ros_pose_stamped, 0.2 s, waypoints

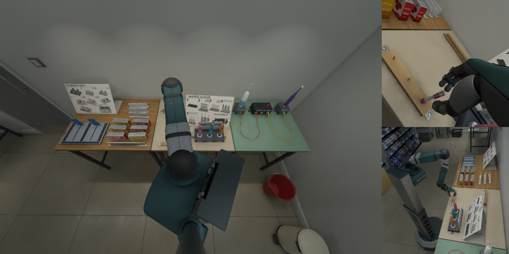R 277 -281 102, -5 -4 -100, 65 -76 0, 31, tips 15 24 124, 24 70 125, 6 70 125. Base. Head -64 57. Camera -29 110 1055, 24 -48 -84, -90 -44 0
pose: {position: {x: 0.2768, y: -0.2811, z: 0.1016}, orientation: {x: 0.938, y: 0.346, z: -0.029, w: 0.011}}
gripper: {position: 0.0306}
thumb: {thumb_x: 0.0150, thumb_y: 0.0243, thumb_z: 0.1242}
index: {index_x: 0.0243, index_y: 0.0698, index_z: 0.1250}
middle: {middle_x: 0.0062, middle_y: 0.0699, middle_z: 0.1250}
base: {forward: 0.0000, left: 0.0000, turn_left: 0.000}
head: {pan: -1.114, tilt: 1.002}

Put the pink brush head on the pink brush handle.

pose: {position: {x: 0.2768, y: -0.2813, z: 0.0644}, orientation: {x: 0.936, y: 0.350, z: -0.029, w: 0.013}}
gripper: {position: 0.0307}
thumb: {thumb_x: 0.0149, thumb_y: 0.0242, thumb_z: 0.1243}
index: {index_x: 0.0243, index_y: 0.0696, index_z: 0.1249}
middle: {middle_x: 0.0062, middle_y: 0.0698, middle_z: 0.1250}
base: {forward: 0.0006, left: 0.0000, turn_left: 0.000}
